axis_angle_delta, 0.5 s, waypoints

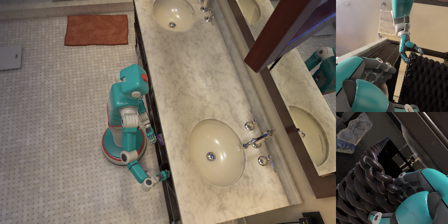R 235 -433 203, 39 23 -89, 85 27 45, 29, tips 10 9 82, 14 47 83, 3 48 83, -8 49 80, -18 50 72. L 202 -220 235, 40 -63 -67, 17 76 -62, 46, tips 10 -3 83, 14 -59 83, 3 -58 83, -8 -59 80, -18 -60 72. Camera 63 -691 1679, 17 41 -90, 97 -21 9

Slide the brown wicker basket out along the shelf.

right position: 0.0 0.0 0.0; gripper: 0.8; thumb: 0.0 0.9 0.0; index: 0.0 -1.3 0.0; middle: 0.0 -1.1 0.0; ring: 0.0 -1.0 0.0; little: 0.0 -0.9 0.0
left position: 0.0 0.0 0.0; gripper: 4.6; thumb: 0.0 0.0 0.0; index: 0.0 0.0 0.0; ring: 0.0 0.0 0.0; little: 0.1 0.0 0.0
